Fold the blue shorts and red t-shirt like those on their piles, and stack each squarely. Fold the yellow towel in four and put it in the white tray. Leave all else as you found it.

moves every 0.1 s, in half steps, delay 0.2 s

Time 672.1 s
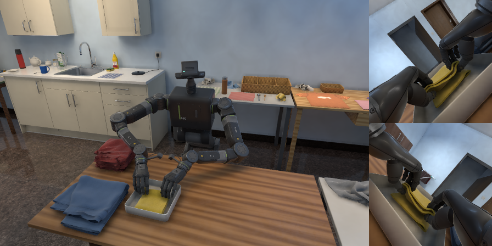C525 R449699487508584447513446417005t516537624i522557625m504556625r487555622l472556609e396653595 L474699481469584456548554569006t516462623i521441625m504442625r488443622l472441609e573683550

R502494501506500502500t499491500i499509500m500507500r500508500l499509500 L499492502505500497500t499509501i500494500m500494500r500493500l501493500
R503494505506500502500t500497500i500503500m500502500r500503500l500504500 L501492504t500502500i500498500m500498500r500497500l500497500
R501494509t500494500i500505500m500506500r500507500l501507500 L503494505503500497500t500504500i500495500m500495500r500494500l500494500
R501492509504498501500t500498500i500501500m500502500r500503500l501503500 L505496510503502497500t500501500i500499500m500498500r500498500l500498500e504486493
R499496510506500500500t500495500i500505500m500506500r500506500l501506500 L508494509505502497500t500505500i500495500m500494500r500494500l500494500
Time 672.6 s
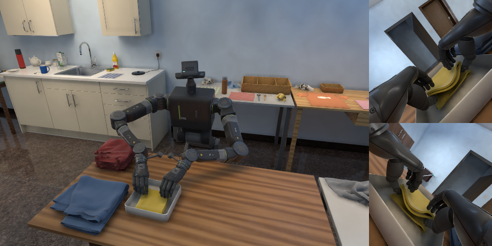C525 R450698488507587451513450414021t515529624i521565625m504564625r487564622l472566610e397649594 L474698482471587459549550571021t515472624i521435625m504435625r488435622l472433609e573682548

R498494512506500500500t500498500i500502500m500502500r500502500l500502500 L508494509505500497500t500502500i500499500m500498500r500499500l500498500
R500494513t500494500i500506500m500506500r500506500l500506500 L508494509t500506500i500494500m500494500r500494500l500494500
R500494513504500501500t500498500i500502500m500502500r500502500l500502500 L507494511503500497500t500501500i500498500m500499500r500499500l500499500
R501494511506500502500t500494500i500506500m500506500r500506500l500506500 L507494511505500497500t500506500i500493500m500494500r500494500l500494500
R499492510506500502500t500498500i500502500m500502500r500502500l500502500 L506492508505500497500t500502500i500499500m500499500r500499500l500499500
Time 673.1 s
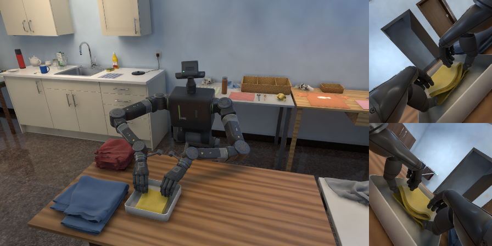C525 R449697490507589454513454412034t515523624i521571625m504571625r487572622l472573610e396646595 L476697484473589462551546573033t515477625i521429625m504429625r488428622l472426609e575679547

R499490508504500501500t500494500i500506500m500506500r500506500l500506500 L504490508505500497500t500507500i500494500m500493500r500494500l500493500
R500488506504500501500t501498500i500502500m500502500r500502500l500502500 L503486505503500497500t500502500i500499500m500499500r500499500l500499500
R501480503t501493500i500506500m500506500r500506500l500506500 L501480503t500506500i500493500m500494500r500493500l500494500
R501474503t500498500i500502500m500502500r500502500l500502500 L501474503t500501500i500499500m500499500r500498500l500499500
R501462503t500494500i500506500m500506500r500506500l500506499e499470502 L501464503t500506500i500494500m500494500r500494500l501495500
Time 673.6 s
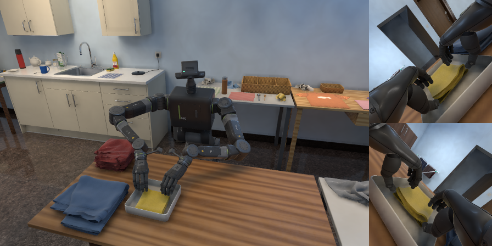C525 R449695492506590458514457411044t515517624i521577625m504577625r487577622l472579610e396641595 L477695485475590465552543574044t515483625i521424626m504424626r488424622l472421609e575677546

R501454504498500499500t500498500i500502500m500501500r500502500l500502499e499468504 L503454503497500501500t501502500i500499500m500499500r500499500l500499500
R501444504496500499500t500494500i500505500m500505500r500505500l500505500e496468507 L503444503495500503500t501506500i500494500m500494500r500494500l501497500
R499444508494500498500t500498500i500501500m500501500r500502500l500502500e493472510 L506444506495500503500t500501500i500499500m500499500r500499500l500498500
R499444510494500500500t500495500i500505500m500505500r500505500l501502501 L506444508497500503500t500506500i500494500m500494500r500494500l500494500
R498448512494500500500t500498500i500502500m500502500r500502500l500501500 L508448509497500503500t500502500i500498500m500498500r500498500l500497500
